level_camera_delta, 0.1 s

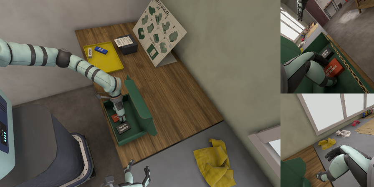R 80 588 44, 26 47 84, 91 16 -37, 47, tips 13 10 104, 18 69 106, 3 69 105. L -10 760 301, 0 100 0, -55 0 84, 36, tips 12 -13 105, 18 -62 105, 4 -63 105. Base. Camera 1557, 12 85 51, 99 -14 0

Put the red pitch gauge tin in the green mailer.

R500500500500500500501t500499500i500500500m500500500 L500500500500500500485t501484497i499511498m500506498 B500500500
